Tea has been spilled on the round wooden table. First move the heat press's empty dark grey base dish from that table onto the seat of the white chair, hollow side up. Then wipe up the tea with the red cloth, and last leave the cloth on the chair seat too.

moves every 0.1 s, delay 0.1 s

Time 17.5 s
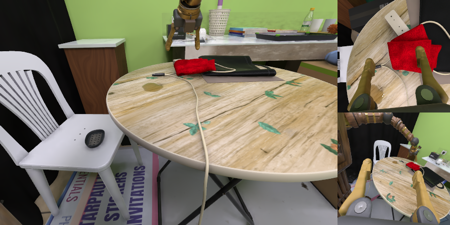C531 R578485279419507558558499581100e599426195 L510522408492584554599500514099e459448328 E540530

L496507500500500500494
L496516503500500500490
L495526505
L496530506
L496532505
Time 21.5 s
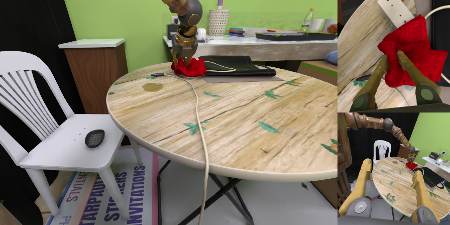C531 R578485279419507558558499581100e599426195 L509541411492584554599500514015e463461330 E540530

L498488497500502500500
L498476496500504500500
L497459495500507500500
L496446492500509500500
L494438486499511501500
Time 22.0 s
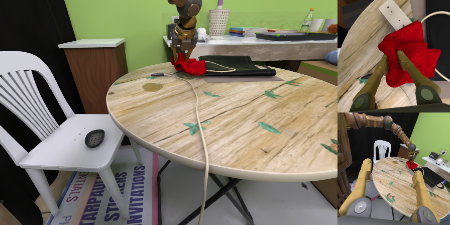C531 R578485279419507558558499581100e599426195 L509534411495584554600500510015e461457330 E540530

L492437479499512501500
L488443468498514501500
L484451459498516500500
L479466449498516500500
L476480442498516500500e458481489
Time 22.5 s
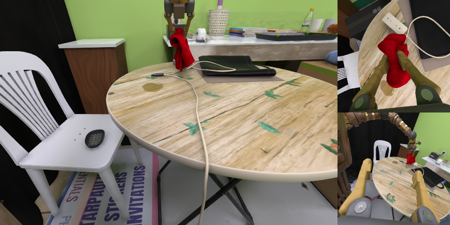C531 R578485279419507558558499581100e599427195 L506511401504585553600500492015e446442326 E540530

L475493437498514501500
L474501435498513501500
L474504436498511501500
L475505440498510500500
L480505451498509500500
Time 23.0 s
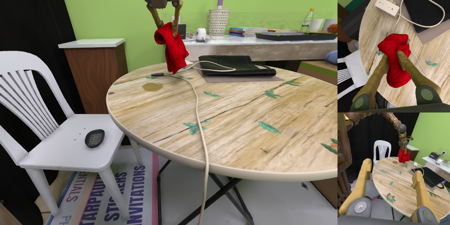C531 R578485279419507558558499581100e599426195 L497509377513586550597500475014e424434319 E540530

L485504463498507501500
L490503478
hold
L497500495
hold
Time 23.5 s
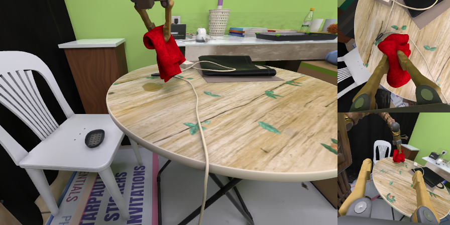C531 R578485279419507558558499581100e599426195 L493510366516586548595500468014e414435316 E540530

hold
hold
L498499498500502500500
hold
hold
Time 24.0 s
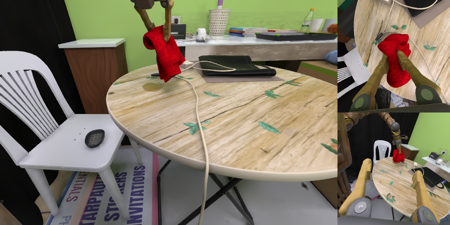C531 R578485279419507558558499581100e599426195 L493510366516587547595500468014e414435316 E540530

hold
hold
hold
hold
hold
